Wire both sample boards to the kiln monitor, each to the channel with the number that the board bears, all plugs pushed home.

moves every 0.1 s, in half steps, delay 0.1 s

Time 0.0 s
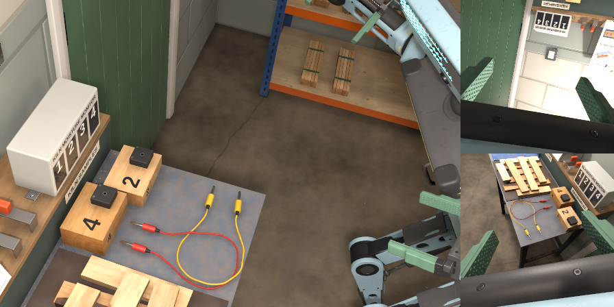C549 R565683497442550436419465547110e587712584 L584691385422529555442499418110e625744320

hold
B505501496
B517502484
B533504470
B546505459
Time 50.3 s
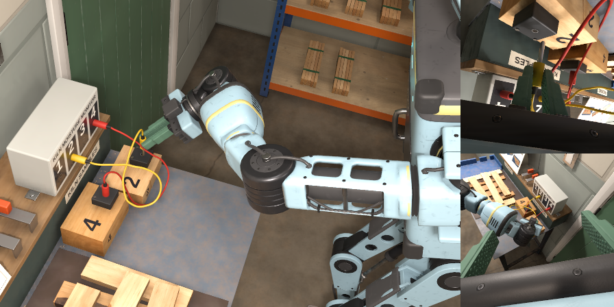C549 R542648515430550449430465563110e590679592 L473758474425560472534499406013e535711417

L500502506
L499504512
L497504514498500502500
L497504512
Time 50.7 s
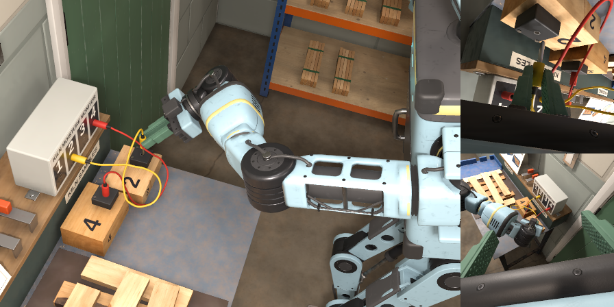C549 R542648515430550449430465563110e590679592 L472759476425559472534499406013e536711420

L498508506
L500512502
L500516500
L500516500
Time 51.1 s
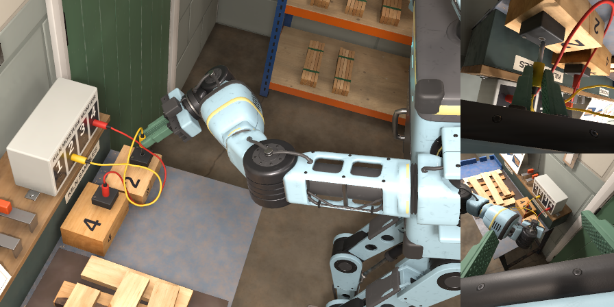C549 R542648515430550449430465563110e590679592 L472761477424559472534499406013e537712421

L502522500
L502530498
L502530496
L502530496
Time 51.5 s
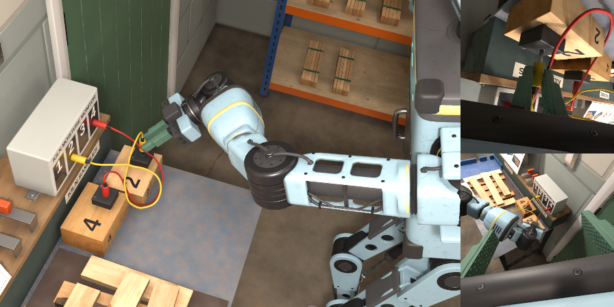C549 R542648515430550449430466563110e590679592 L472765478424558472534499406013e538715422

L500534496
L500540496
L500530496
hold
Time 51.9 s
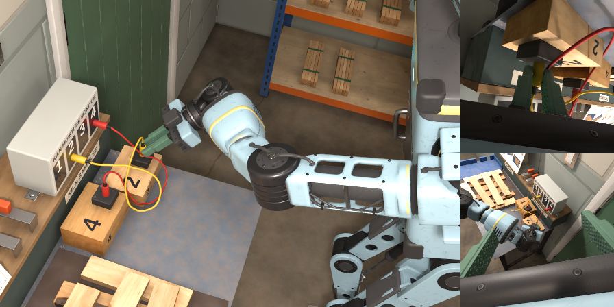C549 R542648515430550449430465563110e590679592 L472769478423557472534499406013e539716423

hold
hold
L502514496
L502506496
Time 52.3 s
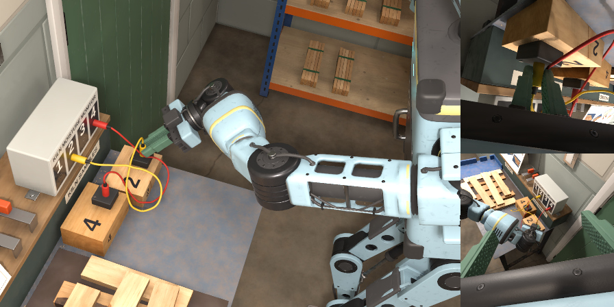C549 R542648515430550449430466563110e590679592 L472769478423557472534499406013e539717423

L502502496
L502500496
hold
hold
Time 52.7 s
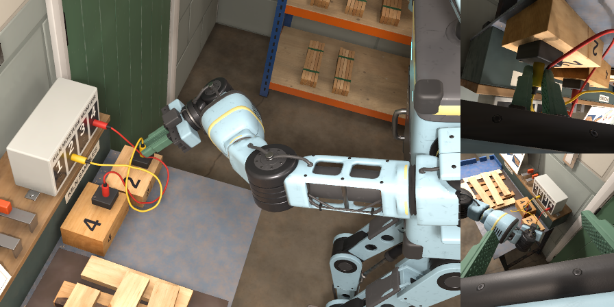C549 R542648515430550449430465563110e590679592 L472768477424558472534499406013e538716423

hold
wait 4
L502500498
hold
L502500500
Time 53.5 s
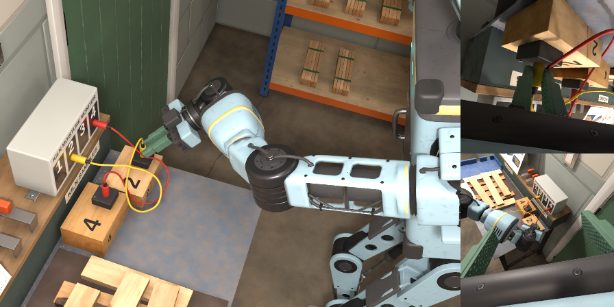C549 R542648515430550449430465563110e590679592 L472768477424559472534499406013e538716422

hold
L502502500500498500514
L502502500500498500504
hold
hold
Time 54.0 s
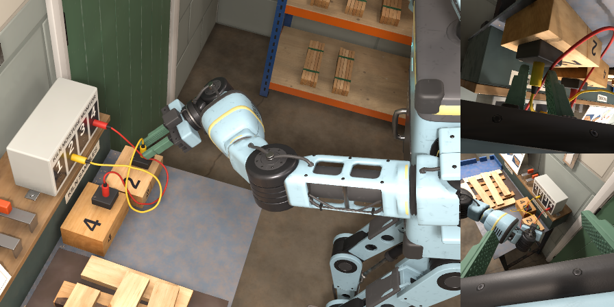C549 R542648515430550449430465563110e590679592 L473768477424558471535499406018e539716423

L500500500
L500496500
L500492500
hold
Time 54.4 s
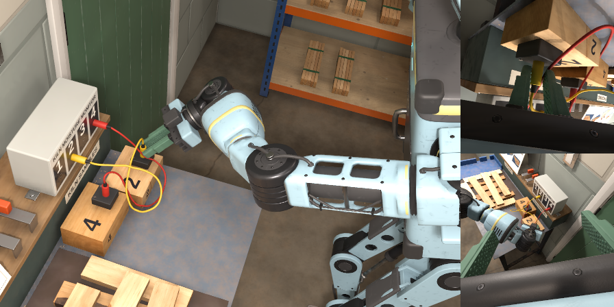C549 R542648515430550449430465563110e590679592 L473768477424559471535499406017e538716423

hold
L500500500500500500483
hold
hold
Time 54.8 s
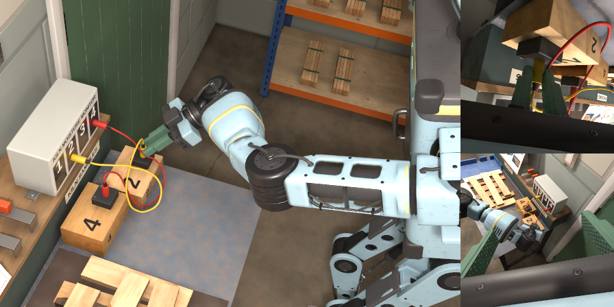C549 R542648515430550449430465563110e590679592 L473767477424559471535499406014e538716422

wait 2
L500506500
L500512500
L500518500
L500524500
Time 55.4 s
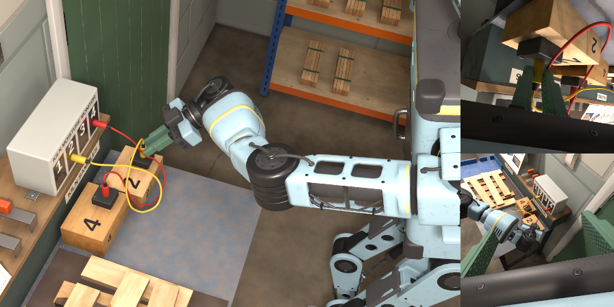C549 R542647514430550449430465563110e590679592 L473767477423557471535499406013e539716423

hold
hold
hold
hold
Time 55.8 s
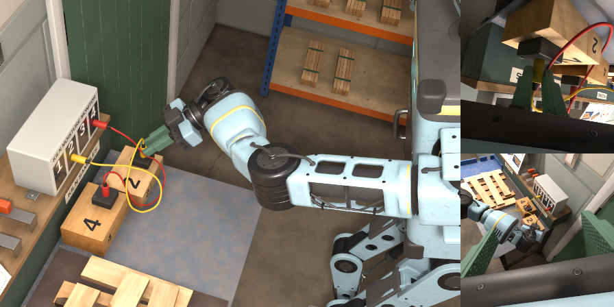C549 R542648514430550449430465563110e590679592 L473767477423556471535499406013e539716423

L500516498
L500508498
L502504498
L502502498
L500500498
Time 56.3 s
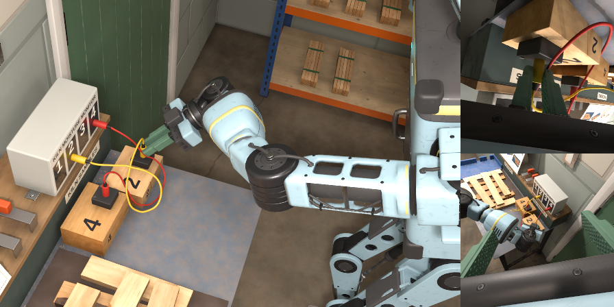C549 R542648515430550449430466563110e590679592 L473767477423558471535499406013e538716422

hold
hold
L502500498500500498500
hold
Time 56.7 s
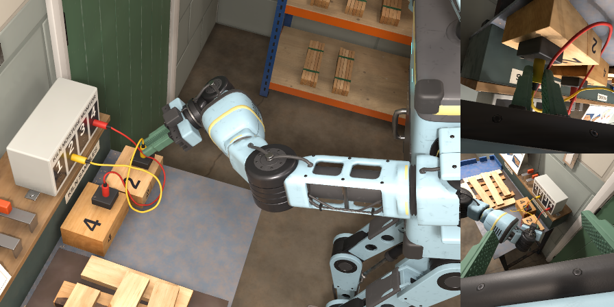C549 R542647515430550449430465563110e590679592 L473767477424558472535499406013e538716422

hold
L500500500500500500532
hold
hold
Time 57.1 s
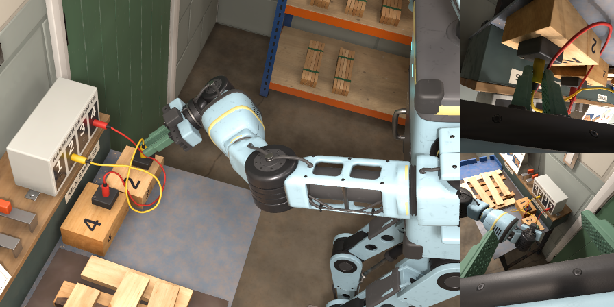C549 R542647515430550449430465563110e590679592 L473767477424559472534499406027e538716422

hold
L502500500
L512492505
L526480507
